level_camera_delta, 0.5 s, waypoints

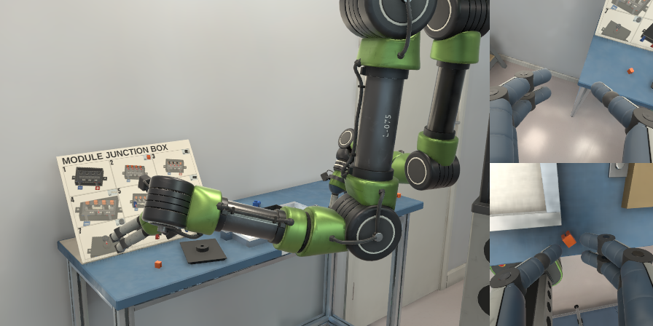R 318 542 1512, 12 99 12, 75 -17 64, 21, tips 0 -19 146, 12 18 146, -12 18 146. L -221 381 925, -64 58 50, 62 0 79, 45, tips 0 32 146, 12 -31 147, -12 -31 147. Base. Camera 1434, 0 24 97, 100 0 0

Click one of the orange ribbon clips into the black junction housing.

R500515501500500500501t500500500i500501500m500501500 L500500500500500500500t500500499i500499500m500499500
